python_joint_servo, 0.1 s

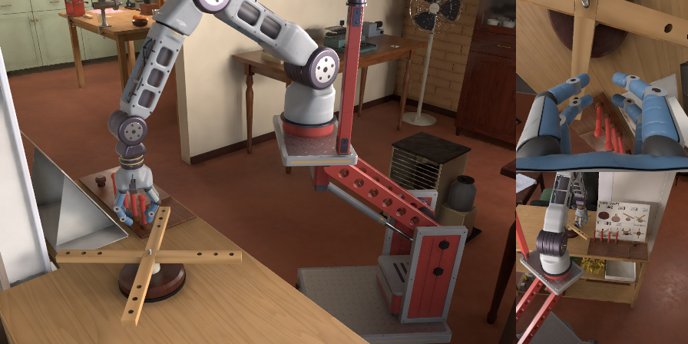R joints -32 51 98 0 31 21, 718 310 870, 0 0 -100, 98 19 0, 32, tips 18 -25 146, 18 23 145, -18 23 146, -18 -23 146. Torso joints 510. Base. Camera 471 1413 1548, -6 -89 -45, -100 6 1
arm.servo_j([-0.560, 0.894, 1.713, 0.008, 0.535, 0.359])
arm.gripper.move(0.032)
arm.move_thumb(0.018, -0.025, 0.146)
arm.move_index(0.018, 0.023, 0.145)
arm.move_middle(-0.018, 0.023, 0.146)
arm.move_ring(-0.018, -0.023, 0.146)
torso.move(0.510)
base.move(0.000, 0.000, 0.000)

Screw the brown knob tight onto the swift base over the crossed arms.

arm.servo_j([-0.480, 0.877, 1.699, 0.006, 0.567, 0.120])
arm.gripper.move(0.033)
arm.move_thumb(0.018, -0.025, 0.147)
arm.move_index(0.018, 0.025, 0.146)
arm.move_middle(-0.018, 0.025, 0.146)
arm.move_ring(-0.018, -0.025, 0.146)
